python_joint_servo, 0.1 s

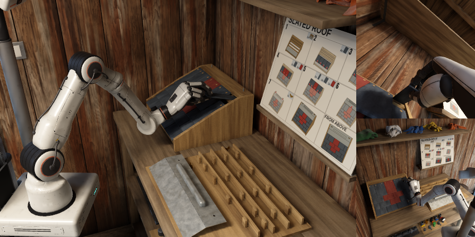R joints -50 34 114 56 -102 19, 623 499 230, 89 39 -23, 22 7 97, 0, tips 21 56 176, 34 77 178, 8 78 178, -14 61 79, -31 59 72. Torso joints 463. Base. Camera 647 -1070 928, -9 88 -46, 100 8 -4
arm.servo_j([-0.867, 0.586, 1.983, 0.979, -1.774, 0.326])
arm.gripper.move(0.000)
arm.move_thumb(0.021, 0.056, 0.176)
arm.move_index(0.034, 0.077, 0.178)
arm.move_middle(0.008, 0.078, 0.178)
arm.move_ring(-0.014, 0.061, 0.079)
arm.move_little(-0.031, 0.059, 0.072)
torso.move(0.463)
base.move(0.000, 0.000, 0.000)

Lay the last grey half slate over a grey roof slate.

arm.servo_j([-0.878, 0.568, 2.014, 0.975, -1.712, 0.293])
arm.move_thumb(0.025, 0.082, 0.167)
arm.move_index(0.030, 0.063, 0.173)
arm.move_middle(0.007, 0.064, 0.171)
arm.move_ring(-0.014, 0.060, 0.079)
arm.move_little(-0.030, 0.059, 0.073)
